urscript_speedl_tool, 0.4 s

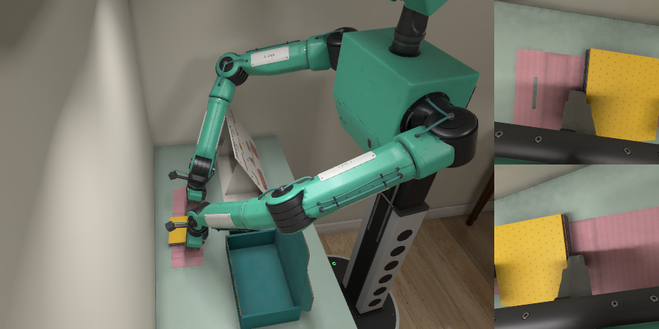R -205 1089 985, -28 92 -26, -16 22 96, 0. L -186 1090 840, -32 93 18, -4 -21 98, 0. Base. Camera 1114, 1 65 76, 100 -2 0

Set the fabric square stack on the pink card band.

speedl(in_tool([0.012, 0.051, -0.029, 0.01, -0.02, -0.04]), a=5) # right
rq_move(255) # right
speedl(in_tool([0.006, -0.048, -0.027, 0.00, 0.01, -0.02]), a=5) # left
rq_move(255) # left
set_base([0.000, 0.000, 0.000])
